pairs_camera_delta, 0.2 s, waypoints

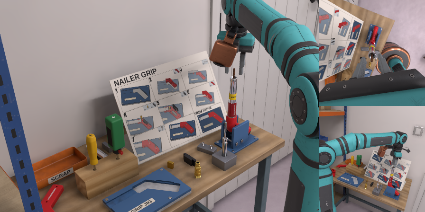R 241 -117 1320, 4 87 49, 94 14 -31, 34. Base. Camera 1615, -4 -87 -49

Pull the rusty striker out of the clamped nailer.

position x=+0 y=+4 z=+3 rotation rx=-0.1 ry=+0.0 rz=+0.0 | base forward=+0 left=+0 turn_left=+0.0
